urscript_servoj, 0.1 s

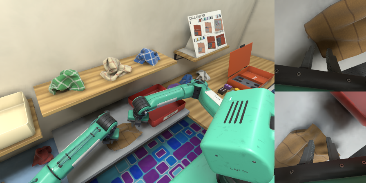R joints 85 28 -86 111 -109 93 -60, 557 -57 893, 27 -2 -96, -59 -80 -15, 28. L joints 78 39 -77 116 69 -93 38, 555 128 891, 27 -3 -96, -58 -80 -13, 28. Torso joints 544. Base. Camera 65 281 1605, 64 -46 -61, -59 -81 -1
servoj([1.4844, 0.4818, -1.4942, 1.9401, -1.9104, 1.6184, -1.0517]) # right
rq_move(189) # right
servoj([1.3597, 0.6752, -1.3496, 2.0301, 1.2037, -1.6204, 0.6554]) # left
rq_move(190) # left
set_torso([0.544])
set_base([0.000, 0.000, 0.0000])

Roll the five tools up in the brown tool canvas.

servoj([1.4921, 0.4823, -1.5144, 1.9680, -1.9229, 1.6074, -1.1556]) # right
servoj([1.3439, 0.6761, -1.3459, 2.0608, 1.1766, -1.6255, 0.8104]) # left
set_base([0.000, 0.000, 0.0001])
